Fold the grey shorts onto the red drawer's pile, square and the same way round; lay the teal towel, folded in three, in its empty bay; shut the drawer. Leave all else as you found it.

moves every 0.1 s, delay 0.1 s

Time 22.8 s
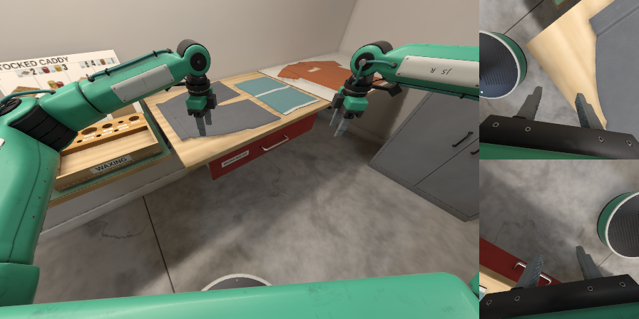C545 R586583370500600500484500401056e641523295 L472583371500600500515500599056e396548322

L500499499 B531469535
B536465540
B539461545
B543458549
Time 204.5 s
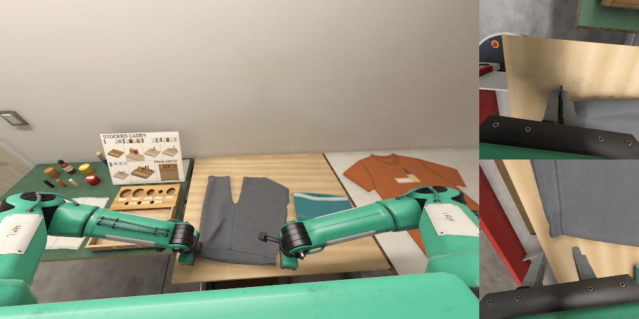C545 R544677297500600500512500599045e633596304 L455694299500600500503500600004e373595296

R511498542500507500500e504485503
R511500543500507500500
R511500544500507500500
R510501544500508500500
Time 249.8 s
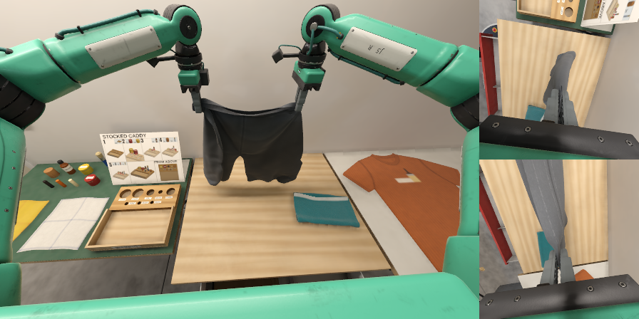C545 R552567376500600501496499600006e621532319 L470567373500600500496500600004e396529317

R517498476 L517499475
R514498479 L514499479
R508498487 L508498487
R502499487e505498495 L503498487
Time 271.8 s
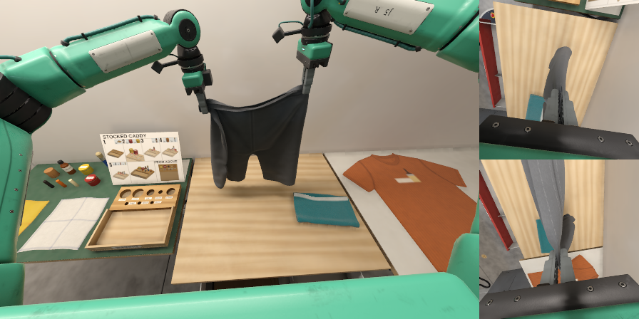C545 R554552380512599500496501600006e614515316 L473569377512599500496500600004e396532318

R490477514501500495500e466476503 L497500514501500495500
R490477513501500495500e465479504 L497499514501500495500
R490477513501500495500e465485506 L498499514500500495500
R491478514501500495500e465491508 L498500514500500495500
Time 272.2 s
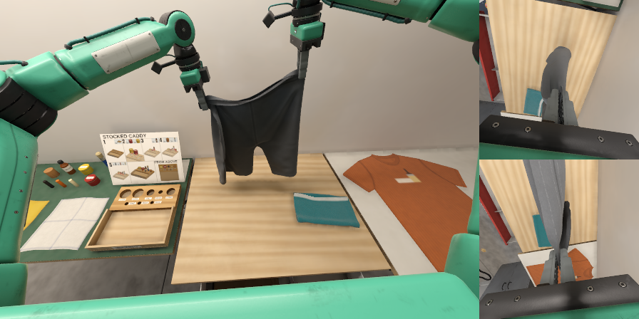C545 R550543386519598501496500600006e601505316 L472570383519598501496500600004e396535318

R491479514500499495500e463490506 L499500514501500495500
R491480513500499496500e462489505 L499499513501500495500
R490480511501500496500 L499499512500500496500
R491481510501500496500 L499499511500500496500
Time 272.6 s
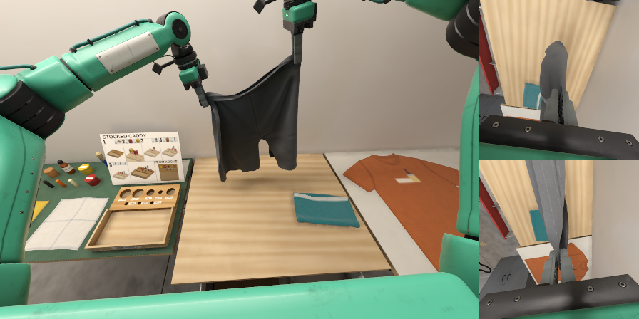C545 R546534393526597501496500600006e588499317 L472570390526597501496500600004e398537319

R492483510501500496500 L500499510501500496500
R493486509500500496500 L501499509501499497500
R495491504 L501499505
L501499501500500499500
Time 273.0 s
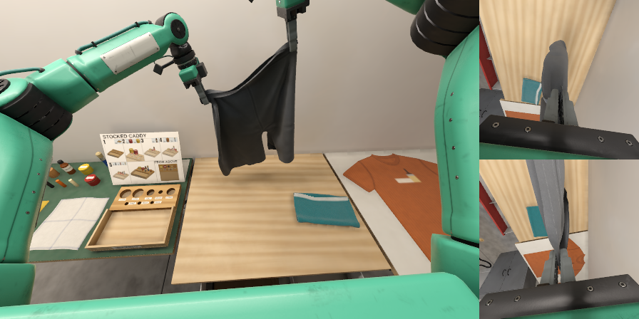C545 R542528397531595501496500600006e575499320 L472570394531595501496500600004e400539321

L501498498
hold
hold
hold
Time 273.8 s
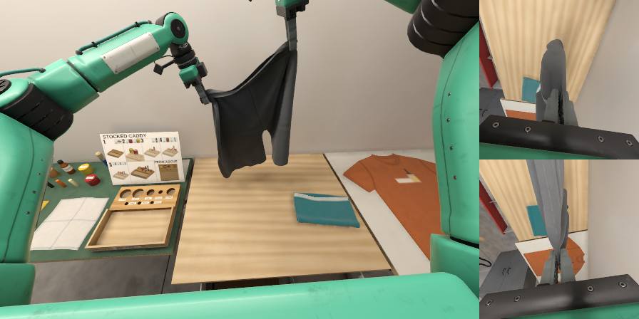C545 R543528397531595501496500600006e574499319 L472570394531595501496500600004e400539321

hold
L501498498
hold
hold
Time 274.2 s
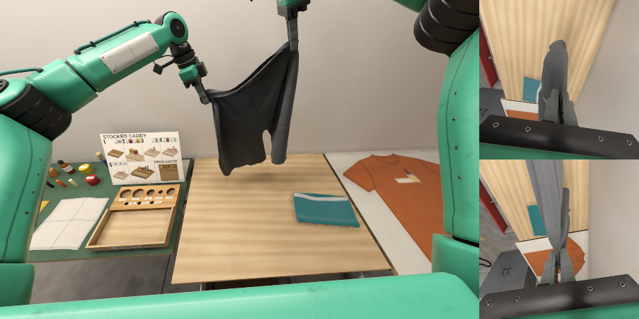C545 R543528396531595501496500600006e576498319 L472569393531595501496500600004e399539321

R500498498
hold
hold
hold
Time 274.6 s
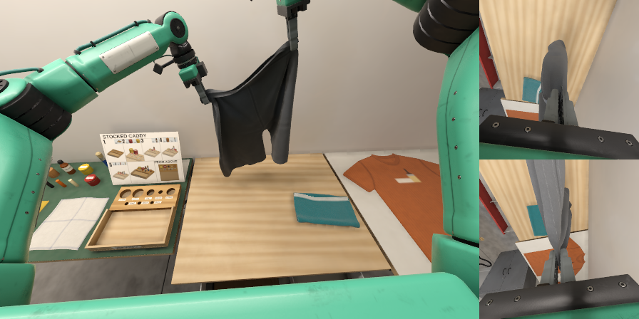C545 R543527396531595501496500600006e575498319 L472569393531595501496500600004e399539320

hold
hold
hold
hold
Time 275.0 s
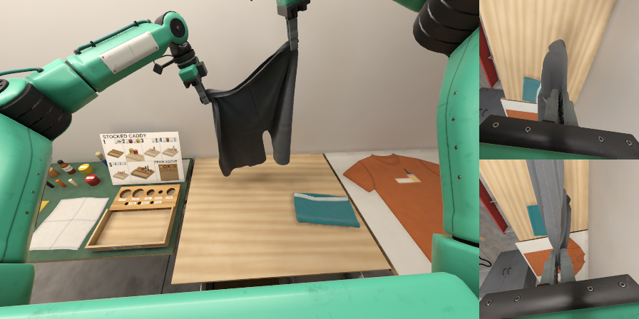C545 R543527396531595501496500600006e575498319 L472569393531595501496500600004e399539320

hold
hold
hold
hold
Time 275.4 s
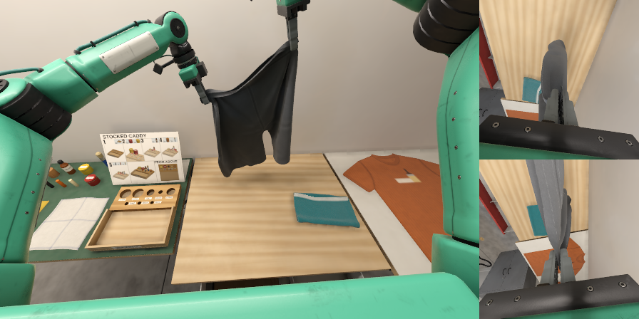C545 R543527396531595501496500600006e575498319 L472569393531595501496500600004e399539321

hold
hold
hold
hold
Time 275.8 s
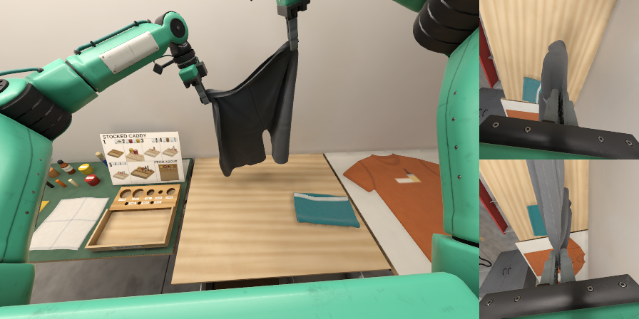C545 R543527396531595501496500600006e575498319 L472569393531595501496500600004e399539321

hold
hold
hold
hold
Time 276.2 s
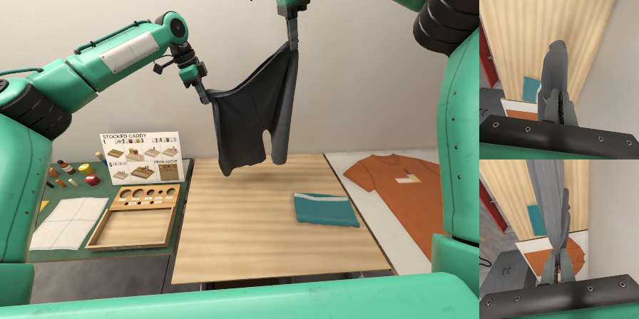C545 R543527396531595501496500600006e575498319 L472569393531595501496500600004e399539321

hold
hold
hold
hold
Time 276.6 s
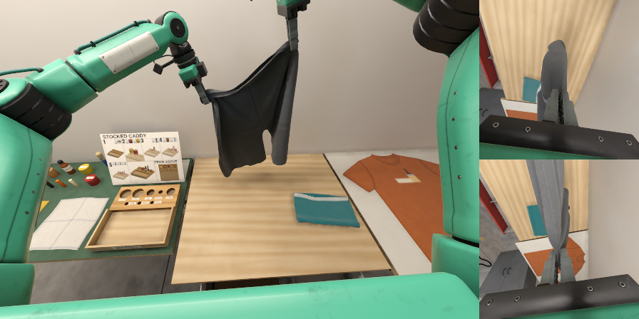C545 R543527396531595501496500600006e575498319 L472569393531595501496500600004e399539321

hold
hold
hold
hold
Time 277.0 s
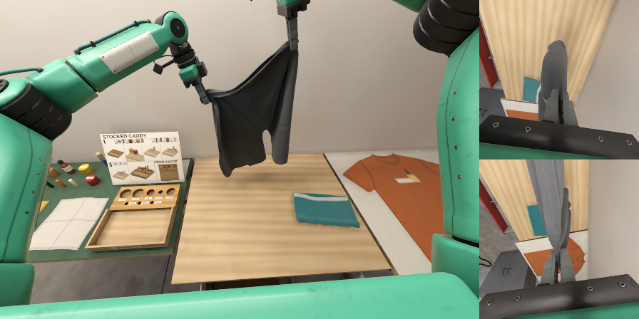C545 R543527396531595501496500600006e575498319 L472569393531595501496500600004e399539321

hold
hold
hold
hold
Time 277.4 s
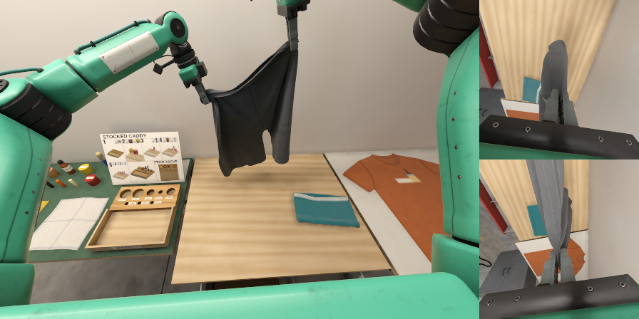C545 R543527396531595501496500600006e575498319 L472569393531595501496500600004e399539321

hold
hold
hold
hold
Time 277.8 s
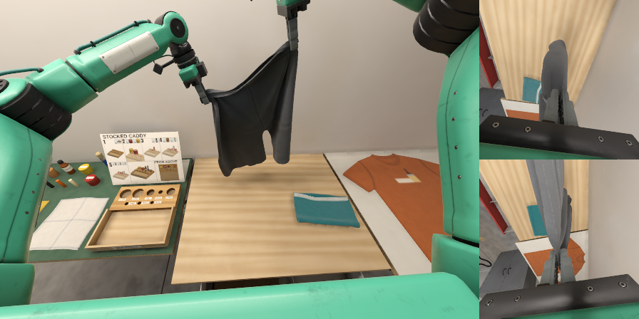C545 R543527396531595501496500600006e575498319 L472569393531595501496500600004e399539321

hold
hold
hold
hold
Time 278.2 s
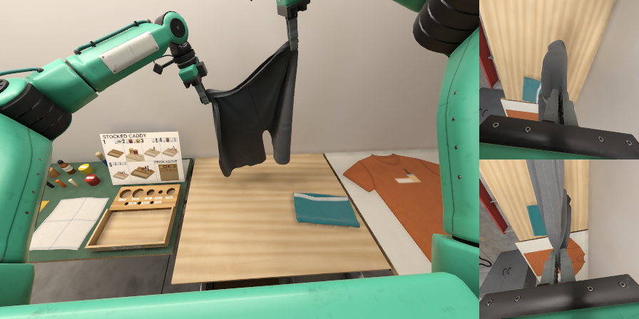C545 R543527396531595501496500600006e575498319 L472569393531595501496500600004e399539321

hold
hold
hold
hold
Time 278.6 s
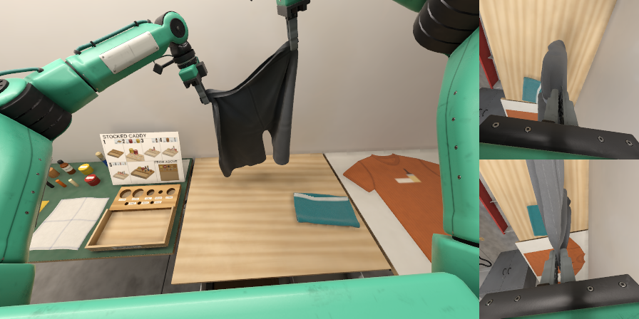C545 R543527396531595501496500600006e575498319 L472569393531595501496500600004e399539321

hold
hold
hold
hold
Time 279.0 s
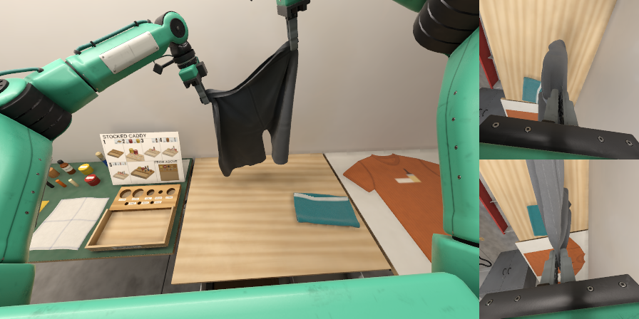C545 R543527396531595501496500600006e575498319 L472569393531595501496500600004e399539321

hold
hold
hold
hold
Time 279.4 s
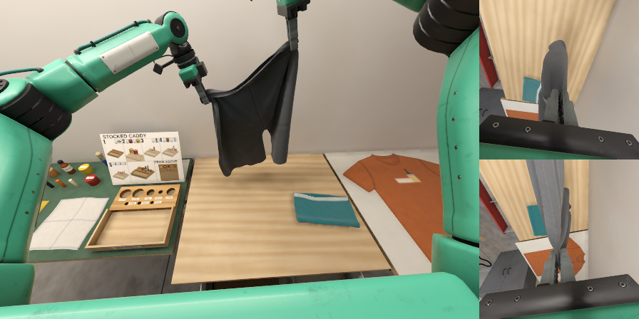C545 R543527396531595501496500600006e575498319 L472569393531595501496500600004e399539321

hold
R499499498501500500500 L498499499
R496500499502500500500 L496500500501500500500
R492501501502500500500 L492501501502500500500
R488502502503500500500 L488502503503500500500
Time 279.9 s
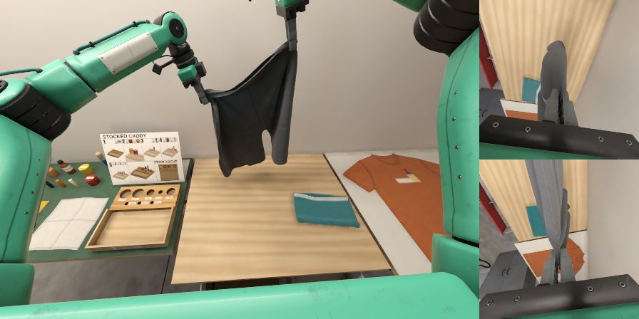C545 R542528396531595503496499600006e575498319 L471570394531595502496499600004e399539320

R483504503504500500500 L482503505505500500500
R480505504505500500500 L479504506506500500500e489503496
R476505506506500501500 L476505507506500500500e487503494
R474506506507501501500 L473505508507500501500e486503493
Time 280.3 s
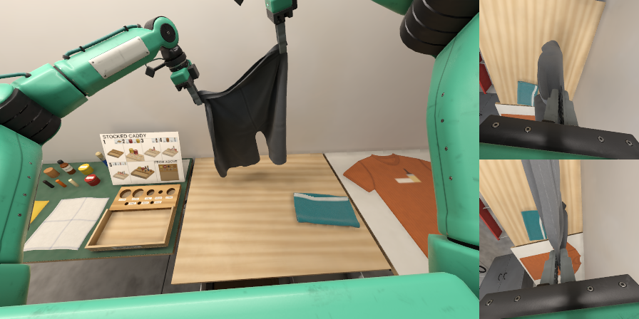C545 R535530399531595508496493600006e572499320 L463572396531595508496493600004e394540318

R472507507508501501500 L472506509507501501500
R471508508508500500500 L470506510508501500500
R470507508509500500500 L469507511508500500500
R469508508509501500500 L468506511509500500500
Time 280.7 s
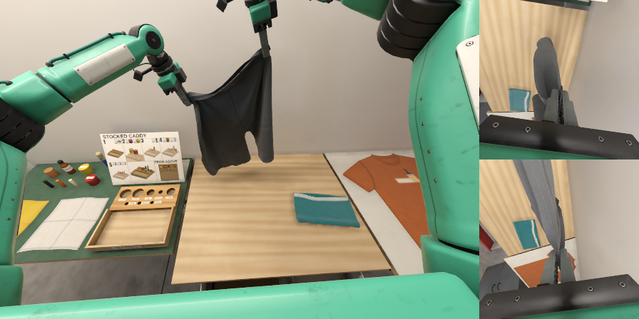C545 R522533403531594518497482598006e564500321 L451575401530594518497482598004e387542314

R470508508508501501500 L469506510509500501500
R471508508508500501500 L470506509508501501500e486507490
R472507508508500501500 L472506509508501500500e488505492
R475506507508500500500 L474505509507500500500
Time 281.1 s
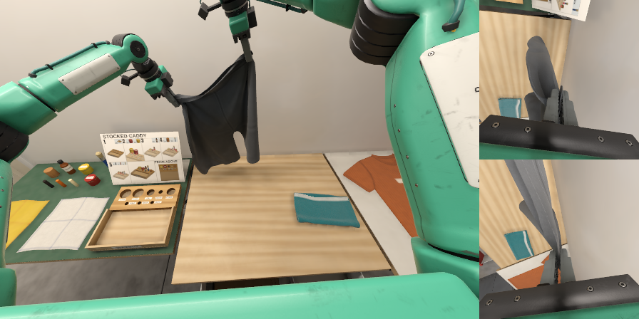C545 R509537407530591528498471596006e556502322 L438578406530591528499471596004e379546310

R478505506507500500500 L477505508507500500500
R480505505506500501500 L479504507506500501500
R484504504505501501500 L483503505505500501500
R488502502504500500500 L488501504504500500500
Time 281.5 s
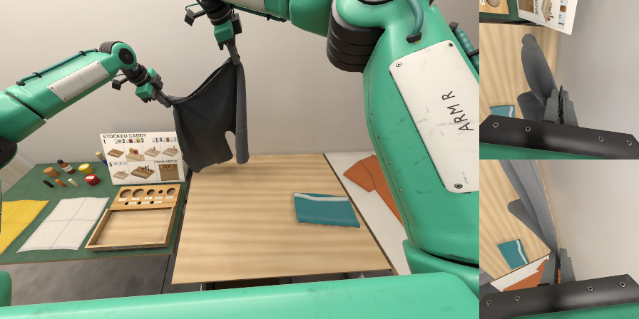C545 R499540410530588536499463593006e548505323 L428581410529589536499463593004e375548306

R493501501503500500500 L492500502503500500500
R497502499 L497501500
R506511495e505500502 L505509496
R514520492500500501500 L512517492499500501500
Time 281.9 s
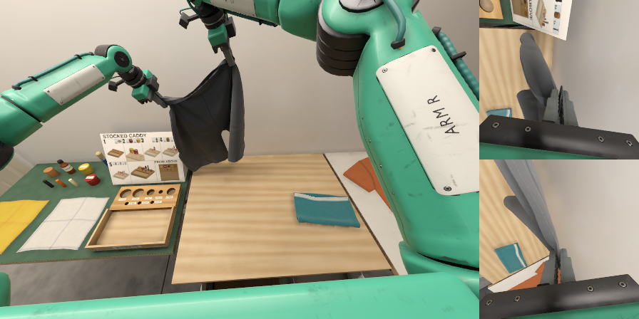C545 R496541411530587539499460592006e544507323 L424582411529587539499460591004e373550304

R521525490498500502500 L516519490498500501500
R524526488497499503500 L518517489497500502500
R527530488495498504500 L519515488496498503500
R531534488494497505500 L520512486495497505500
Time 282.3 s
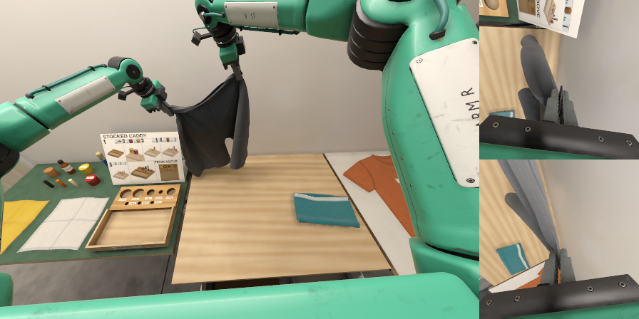C545 R504553408527589536499462593006e556505324 L430591407527589536499463593004e373553304

R534540489493497506500 L521509486493497506500
R535543490492497507500 L522508486492497507500e518491514
R533544492492497508500e539521507 L521508488492496508500
R529542493492496508500e534522506 L519506489493496508500
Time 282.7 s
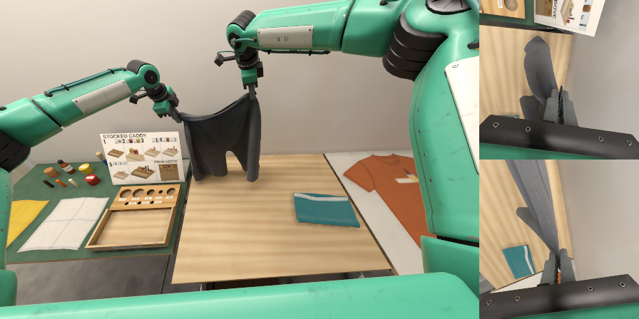C545 R517570404517594528498472596006e575509326 L438595402517595528498472596004e377550308

R525538492492497507500 L518506489493497507500
R522535490493498505500 L516506487493498505500
R519531481493499504500 L515509480493498504500
R518529471493499503500 L515513470493499503500
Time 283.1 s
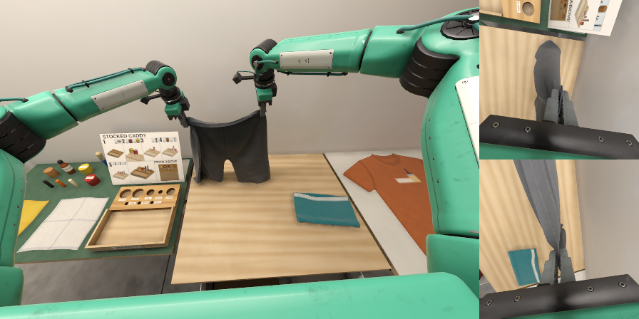C545 R527587401508598518496482598006e589517327 L445598397507598518496482598004e383548313

R516527463494499503500 L514516462493500502500
R514528459494500502500 L512517459494500502500
R510529459495500501500e519508496 L509520460495500502500e494506497
R507531463495500501500e515509497 L507522464495500501500
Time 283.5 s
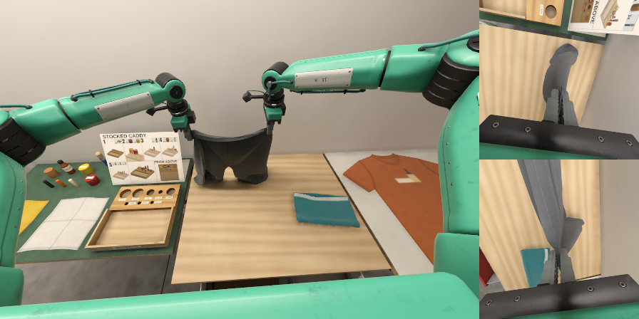C545 R533599386504599510496491599006e601521325 L451606383503599510496491599004e382550313

R505532465495500502500e513510498 L504524466496500501500
R505533466496501502500e512514499 L503525467496500501500
R504533466497501501500e510513500 L504526468496501501500
R504534466497501501500 L504528468496501501500
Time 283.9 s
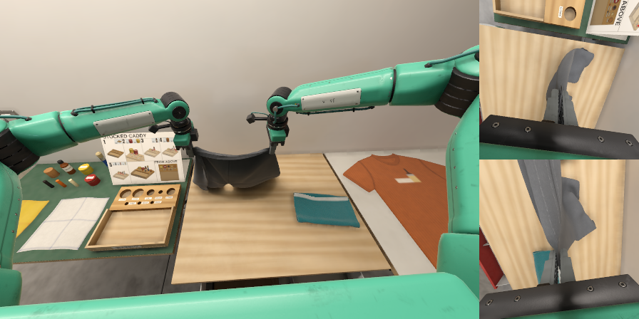C545 R535613372502600504497496600006e608525324 L453617369502600504496496600004e379553310

R503535467497500501500 L503529469498501501500
R502534470498500501500 L502529472498501501500
R502521480 L501519482
R501507492
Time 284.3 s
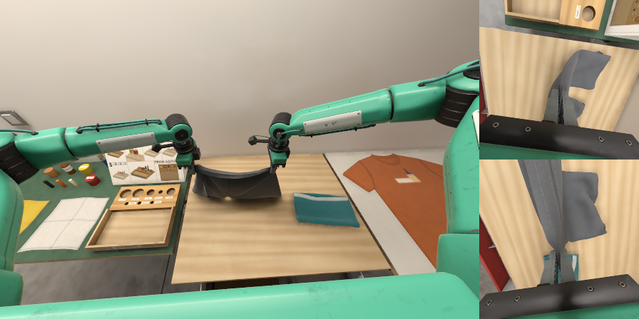C545 R536628359501600501497499600006e612531324 L454629357500600500498500600004e376559309

hold
R500499499499500500500
hold
hold
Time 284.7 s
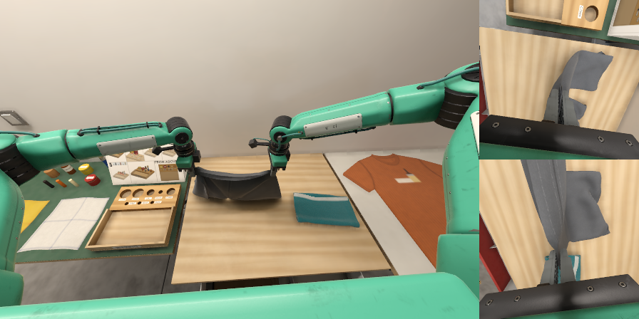C545 R537629359500600500497500600006e612532324 L454630357500600500498500600004e376560308

hold
hold
hold
hold
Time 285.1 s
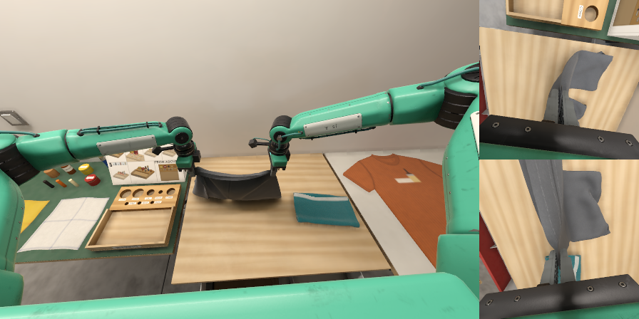C545 R537629359500600500497500600006e612532324 L454630357500600500498500600004e376560308

hold
hold
hold
hold
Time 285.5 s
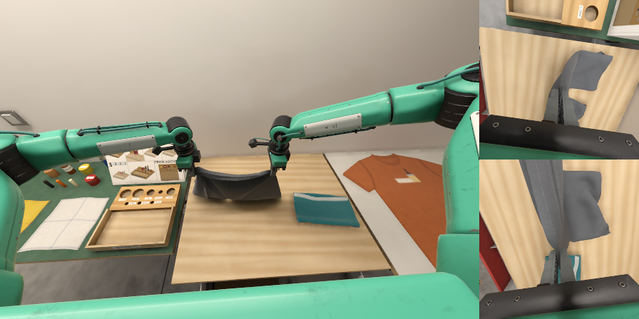C545 R537629359500600500497500600006e612532324 L454630357500600500498500600004e376560308

hold
hold
hold
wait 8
R504506488500501500500 L504506489
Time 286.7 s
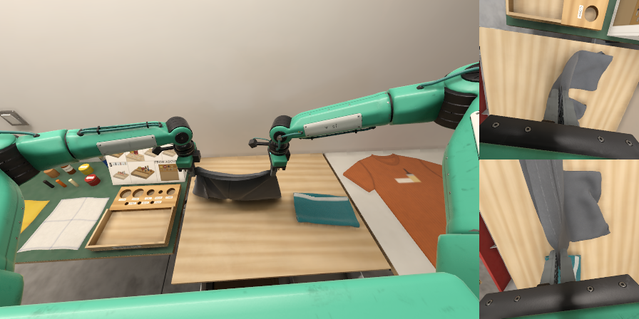C545 R537629359500600500497500600006e612532324 L454630357500600500498500600004e376560308

R507514477e511510497 L507514480500501500500
R509518470500501500500e516519496 L508518474
R509518470500501500500 L508518474500501500500
R507520471500501500500 L507520474500501500500e499508499
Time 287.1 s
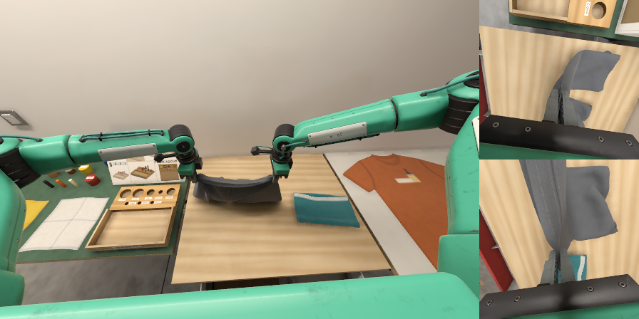C545 R539634351500600500498500600006e616536323 L457635350500600500498500600004e375562308

R505521472500501500500e510519498 L506521474
R504522471e511526498 L504522473499501500500
R504522471e507524499 L504522473
R503523471500501500500e502519501 L503523472
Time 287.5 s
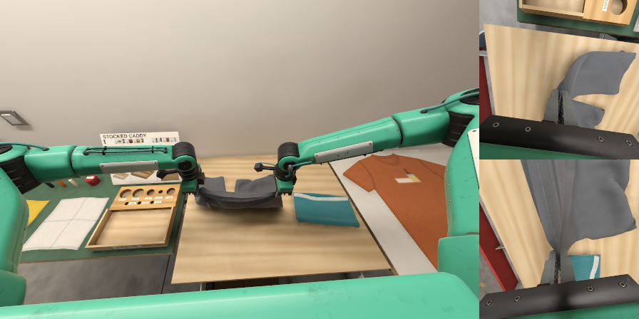C545 R541643340500600500500500600006e621544322 L459644340500600500500500600004e375566307

R501524470 L501524471
R500526469e504529500 L500526470
R500528468e505535499 L500528470500501499500
R500529469e501530500 L500529470e498513496
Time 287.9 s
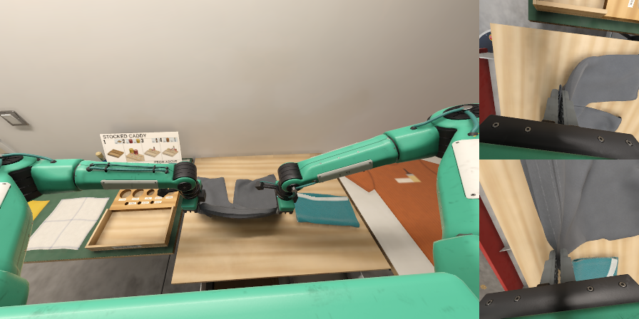C545 R542654328500600500501500600006e622553322 L460654328500600500500500600004e374572306

R500528470e497526502 L499528471e499517494
R499527470e499533498 L499527472
R499527471e502536495 L499528471
R499527472 L499526472
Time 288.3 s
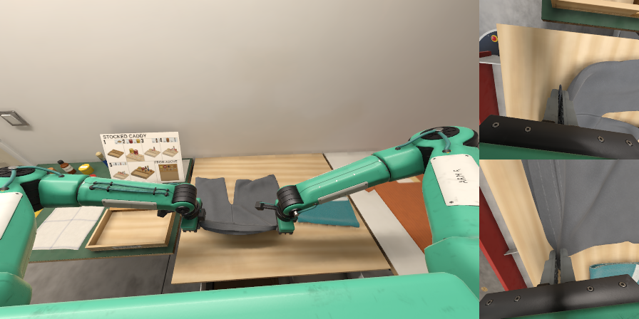C545 R542666315500600500501500600006e622566322 L460667316500600500501500600004e373580303

R499526473 L498526474
R498526474 L497527475
R497526475 L497527475
R497526475 L497525475
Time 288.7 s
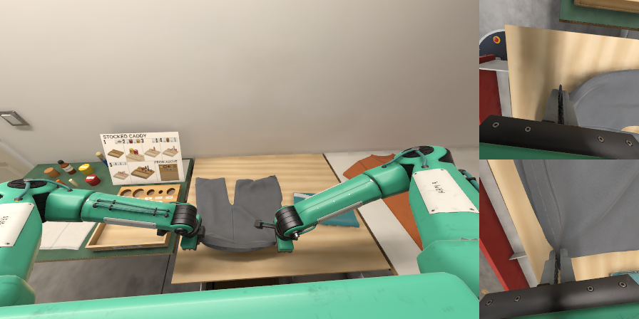C545 R541678305500600500501500600006e621579320 L459679306500600500501500600004e373588300

R497524476e496529493 L498523477
R498520479e501529488 L498519479
R499516481e501524489 L499516481
R500512483 L499512483
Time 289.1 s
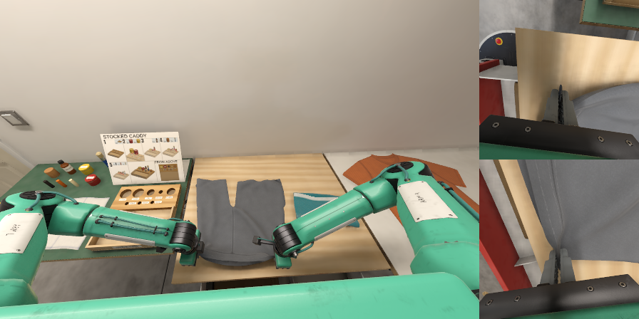C545 R540688295500600500501500600006e619592318 L458689296500600500501500600004e373596296

R499509486 L499510485
R499507488 L499507488
R499505489 L499505490
L500502493
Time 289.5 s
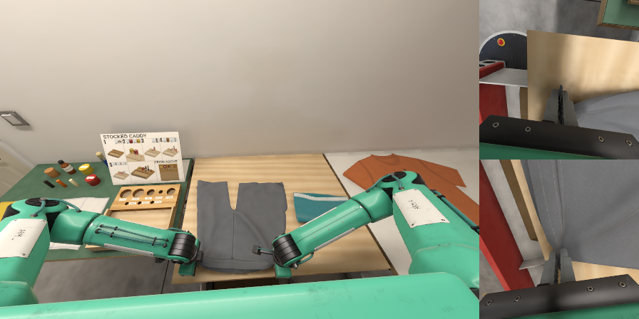C545 R540693290500600500501500600006e619597315 L457693290500600500501500600004e373600294

hold
hold
hold
R500499499500501500500
hold
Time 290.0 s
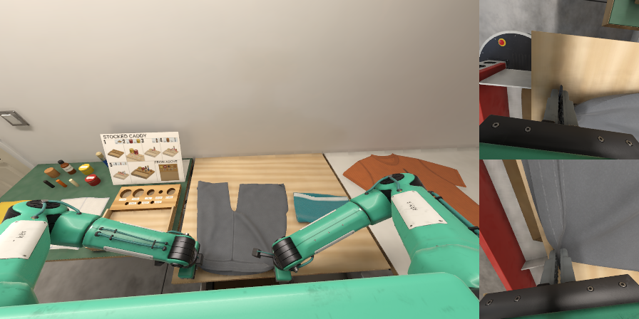C545 R540693288500600500501500600006e618599315 L457694289500600500501500600004e373600293

hold
L500500500
hold
hold
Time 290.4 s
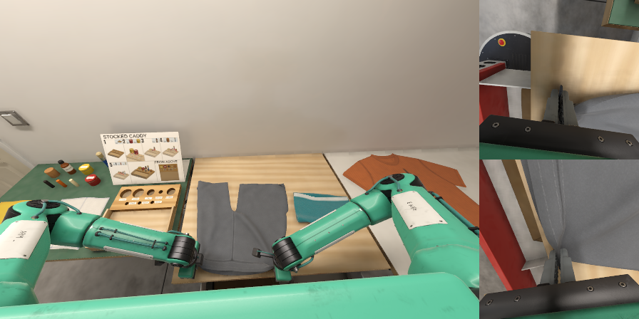C545 R540693288500600500501500600006e618599315 L457694289500600500501500600004e373600293

hold
R501501497500500500513
R501502494500500500523
R500502491
R500500488500500500504
